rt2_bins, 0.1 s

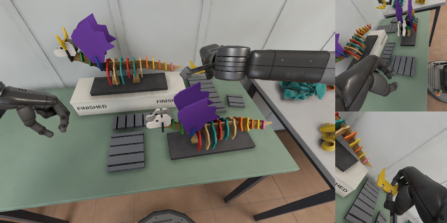R 546 -218 1074, 40 -23 -89, 91 7 40, 11, tips 18 28 107, 18 64 108, 6 45 63, -10 43 56, -22 41 51. L 359 253 1052, -24 -6 -97, -61 79 10, 14, tips 15 -30 124, 24 -60 125, 6 -60 125, -10 -40 66, -21 -39 59. Base. Head -8 47. Camera 84 -10 1399, 65 -9 -75, -14 -99 0

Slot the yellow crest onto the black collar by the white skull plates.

0 123 144 134 123 124 135 255 128 128 128 128 128 128 128 128 128 128 128 128 128 128 128 134 121 135 128 138 140 220 128 127 128 128 128 128 128 128 128 128 128 128 128 129 129 128 128 128 128 128
